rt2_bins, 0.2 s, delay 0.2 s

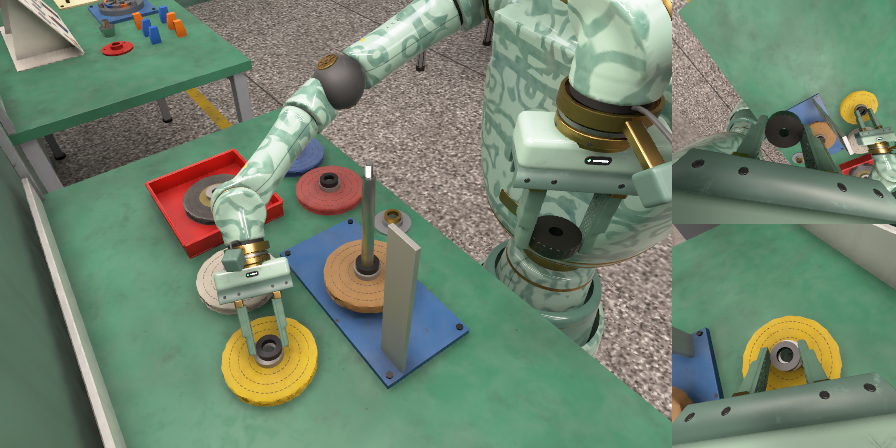R 611 42 50, 8 73 -68, 99 -11 0, 38. L 341 234 347, -1 0 -100, 85 -52 -1, 45. Base. Camera 642 450 675, -25 -67 -70, -92 38 -4

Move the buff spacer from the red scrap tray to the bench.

0 128 128 130 129 129 128 101 128 128 128 128 128 128 174 128 128 128
